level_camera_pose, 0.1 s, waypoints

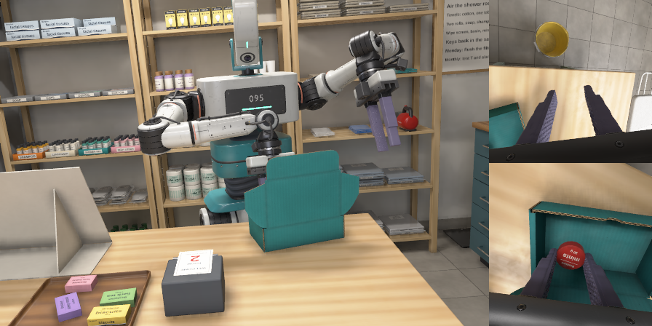R 59 427 1149, 5 97 -23, 97 1 25, 44. L 332 232 1062, 11 91 -39, 24 -41 -88, 46. Base. Camera 497, -2 23 97, 100 7 0
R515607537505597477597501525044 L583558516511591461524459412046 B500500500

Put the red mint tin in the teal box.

R515619537506597476597500524036
